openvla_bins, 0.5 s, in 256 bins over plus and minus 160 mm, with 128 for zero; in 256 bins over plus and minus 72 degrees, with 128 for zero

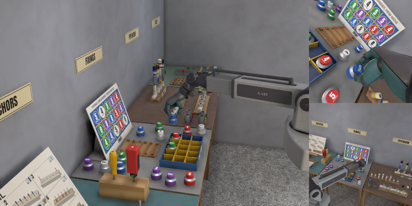R 103 69 1809, 1 93 37, -100 1 -1, 25, tips 15 26 122, 23 66 123, 7 66 122, -8 28 67, -17 30 58. Base. Camera 1639, -1 -93 -36

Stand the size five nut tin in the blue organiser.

116 152 47 128 141 133 28 128 129 128 128 128 128 128 128 128 128 128 126 128 129 128 128 128 128
